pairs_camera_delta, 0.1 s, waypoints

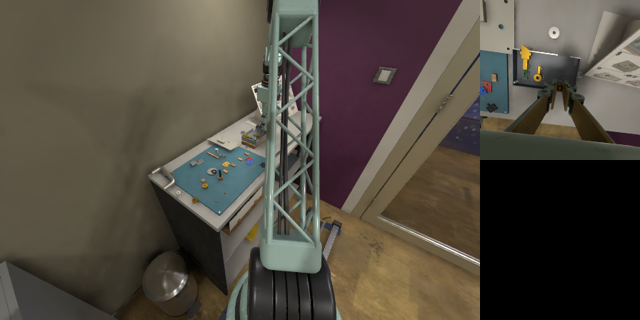R 157 -209 1108, 0 78 63, 61 -50 62, 14. Head -53 39. Camera 618, 0 -77 -63

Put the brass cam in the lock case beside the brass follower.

position x=-1 y=+4 z=+3 rotation rx=+0.5 ry=+0.8 rz=+0.5 grip=-5 | head pan=+0.7 tilt=-0.6
